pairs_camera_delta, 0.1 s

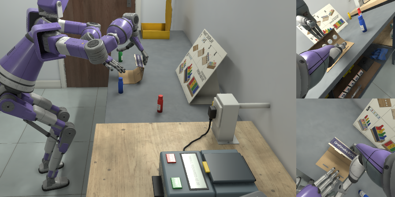R -101 -226 1683, -49 80 34, 85 37 36, 96, tips 15 -36 106, 21 130 107, 4 130 108, -12 131 104. L -240 -142 1738, 5 91 41, -95 -8 30, 29, tips 56 -104 74, 27 -143 96, 4 -153 103, -18 -145 98. Base. Camera 1566, 3 -88 -47

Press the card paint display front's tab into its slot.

R: position x=+0 y=+0 z=+0 thumb thumb_x=+0 thumb_y=+0 thumb_z=+0 index index_x=+0 index_y=-1 index_z=+0 middle middle_x=+0 middle_y=+0 middle_z=+0 ring ring_x=+0 ring_y=-1 ring_z=+1 | L: position x=-19 y=+4 z=+3 rotation rx=+0.6 ry=-0.3 rz=+0.0 grip=-1 thumb thumb_x=+0 thumb_y=+0 thumb_z=+0 index index_x=+0 index_y=-1 index_z=+0 middle middle_x=+0 middle_y=+0 middle_z=+0 ring ring_x=+0 ring_y=+0 ring_z=+0 | base forward=+0 left=+0 turn_left=+0.0
